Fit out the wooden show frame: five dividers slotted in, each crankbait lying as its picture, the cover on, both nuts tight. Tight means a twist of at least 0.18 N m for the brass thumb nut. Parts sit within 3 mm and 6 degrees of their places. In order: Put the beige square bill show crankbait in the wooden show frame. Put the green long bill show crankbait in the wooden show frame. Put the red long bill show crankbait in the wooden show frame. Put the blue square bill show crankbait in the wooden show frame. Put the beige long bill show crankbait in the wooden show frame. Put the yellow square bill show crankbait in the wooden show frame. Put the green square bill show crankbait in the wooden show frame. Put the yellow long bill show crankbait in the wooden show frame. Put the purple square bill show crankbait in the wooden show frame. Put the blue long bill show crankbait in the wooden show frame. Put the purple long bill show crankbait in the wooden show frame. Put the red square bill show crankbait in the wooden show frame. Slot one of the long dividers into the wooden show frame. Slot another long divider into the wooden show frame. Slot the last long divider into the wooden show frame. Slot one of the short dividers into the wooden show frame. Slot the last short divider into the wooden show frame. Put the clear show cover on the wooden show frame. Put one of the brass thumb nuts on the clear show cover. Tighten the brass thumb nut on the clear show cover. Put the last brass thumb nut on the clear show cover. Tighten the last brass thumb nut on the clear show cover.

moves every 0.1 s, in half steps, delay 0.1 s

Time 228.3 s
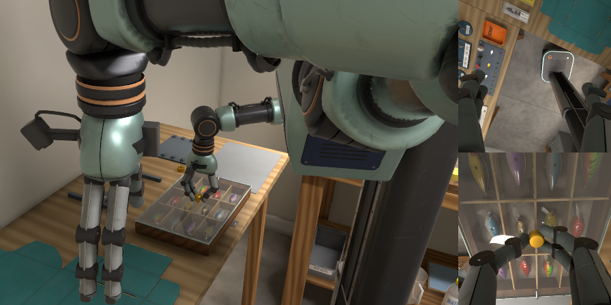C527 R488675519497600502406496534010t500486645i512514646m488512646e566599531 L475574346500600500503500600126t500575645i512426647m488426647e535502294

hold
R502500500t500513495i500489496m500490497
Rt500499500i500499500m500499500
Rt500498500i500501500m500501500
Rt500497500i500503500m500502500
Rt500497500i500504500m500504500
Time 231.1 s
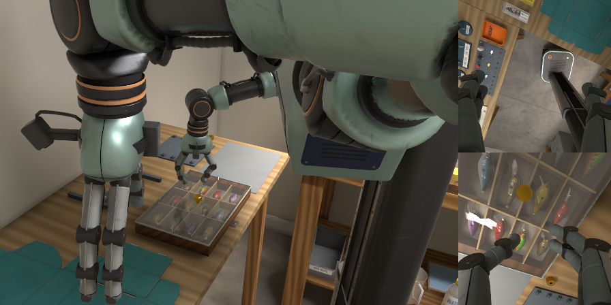C527 R482668536498600500402498482038t500472645i512527647m488527647e559585548 L475574346500600500503500600126t500575645i512426647m488426647e535502294

R477498589500416500500
R477498589502414500500
R478498587502416500500
R477498583502420500500
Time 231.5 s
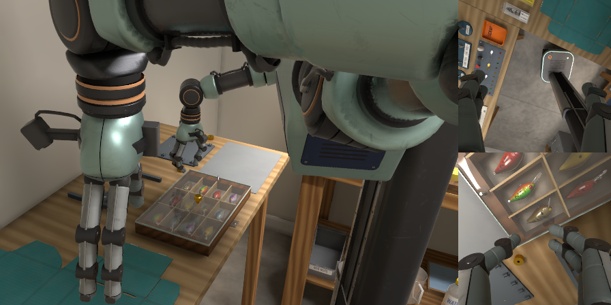C527 R476668555499600499430499428038t500472645i512527647m488527647e552580553 L475574346500600500503500600126t500575645i512426647m488426647e535502294

R477498583502420500500
R480498578502424500500
R481502574504428499500
R486520556504444499500
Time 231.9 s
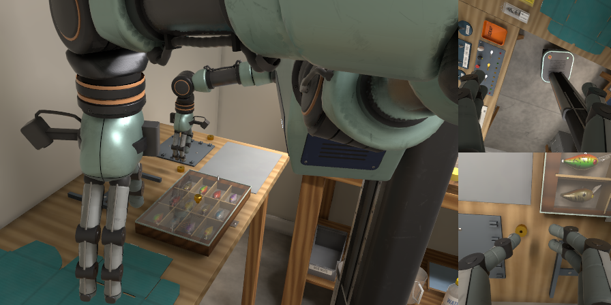C527 R471668573500600499480499402038t500472645i512527647m488527647e544583552 L475574346500600500503500600126t500575645i512426647m488426647e535502294

R490536539502460502500
R498542517502480502500
R501538506502492500500
R502522500
